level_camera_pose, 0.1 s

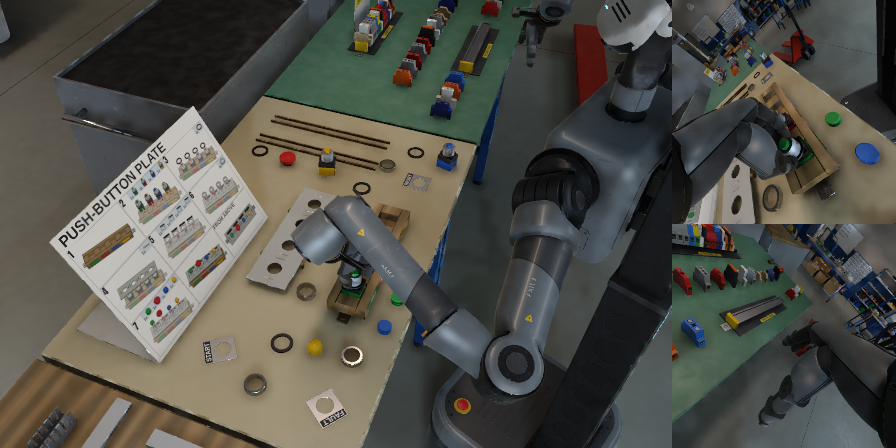R 509 838 1495, 0 100 0, 12 0 99, 96, tips 17 -13 122, 29 106 123, 6 107 125, -18 107 121. L 30 921 788, 0 100 1, -43 1 -90, 25, tips 17 -24 124, 25 -68 125, 6 -63 124, -14 -42 57. Base. Camera 991, 0 71 71, 100 0 0
R627710624500600500512500599096t500500500i500500500m500500500r500500500 L508730447500600501457501410025t500500500i500500500m500500500r500500500 B500500500

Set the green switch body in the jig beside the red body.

L508728447500600501457501410037t500508500i501492500m500490501r500501504
